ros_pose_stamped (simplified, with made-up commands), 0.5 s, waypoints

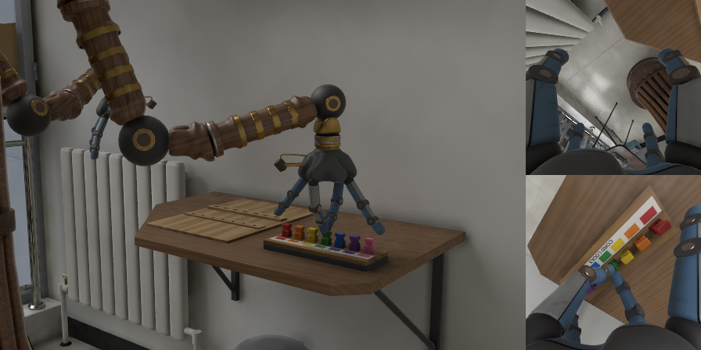R 384 -714 73, 1 -1 -100, 99 -17 1, 0, tips 0 -11 180, 141 0 163, 1 4 177, -137 0 165. L 591 86 175, 0 0 -100, 0 -100 0, 195, tips 0 110 179, 110 0 179, 0 -110 179, -110 0 179. Camera -939 -1260 432, 87 47 -17, 48 -88 0
right_pose: {position: {x: 0.3843, y: -0.7136, z: 0.0727}, orientation: {x: 0.765, y: 0.644, z: 0.001, w: 0.005}}
right_gripper: {position: 0.0000}
right_thumb: {thumb_x: 0.0000, thumb_y: -0.0108, thumb_z: 0.1804}
right_index: {index_x: 0.1405, index_y: 0.0000, index_z: 0.1625}
right_middle: {middle_x: 0.0014, middle_y: 0.0035, middle_z: 0.1771}
right_ring: {ring_x: -0.1367, ring_y: 0.0000, ring_z: 0.1655}
left_pose: {position: {x: 0.5907, y: 0.0862, z: 0.1749}, orientation: {x: 1.000, y: 0.000, z: 0.000, w: 0.000}}
left_gripper: {position: 0.1954}
left_thumb: {thumb_x: 0.0000, thumb_y: 0.1098, thumb_z: 0.1788}
left_index: {index_x: 0.1097, index_y: 0.0001, index_z: 0.1788}
left_middle: {middle_x: 0.0000, middle_y: -0.1098, middle_z: 0.1788}
left_ring: {ring_x: -0.1098, ring_y: 0.0000, ring_z: 0.1788}

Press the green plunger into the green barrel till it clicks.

right_pose: {position: {x: 0.3816, y: -0.7188, z: 0.0777}, orientation: {x: 0.766, y: 0.643, z: 0.000, w: -0.001}}
right_gripper: {position: 0.0004}
right_thumb: {thumb_x: 0.0000, thumb_y: -0.0053, thumb_z: 0.1776}
right_index: {index_x: 0.1407, index_y: 0.0000, index_z: 0.1621}
right_middle: {middle_x: 0.0001, middle_y: 0.0024, middle_z: 0.1774}
right_ring: {ring_x: -0.1409, ring_y: 0.0000, ring_z: 0.1618}
left_pose: {position: {x: 0.5919, y: 0.0831, z: 0.1747}, orientation: {x: 1.000, y: 0.000, z: -0.001, w: -0.001}}
